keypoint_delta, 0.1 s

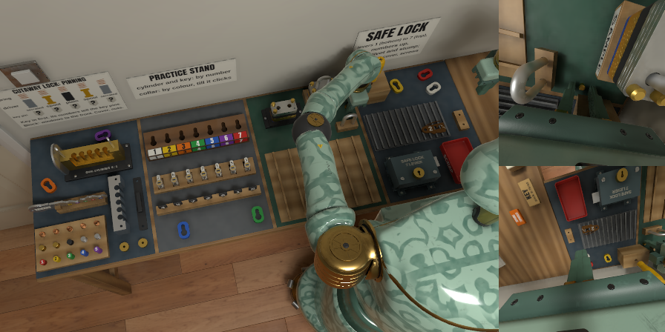R 595 1010 599, 1 100 1, -98 1 -20, 0. L 302 1238 683, 0 100 0, -21 0 98, 25. Base. Camera 1258, 0 93 36, 100 0 0

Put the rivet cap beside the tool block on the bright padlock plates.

R500500500 L500507500
